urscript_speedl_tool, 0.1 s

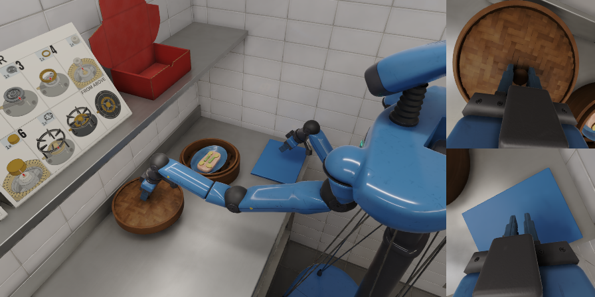R 298 1072 1290, -42 82 37, 66 0 75, 17. L -330 1034 944, -39 91 13, 32 0 95, 31. Base. Camera 1155, 0 64 77, 100 1 0

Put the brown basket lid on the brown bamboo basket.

speedl(in_tool([0.000, 0.000, 0.000, 0.00, 0.00, 0.00]), a=5) # right
rq_move(208) # right
speedl(in_tool([-0.019, 0.194, -0.146, 0.00, 0.00, 0.00]), a=5) # left
rq_move(255) # left
set_base([0.000, 0.000, 0.00])
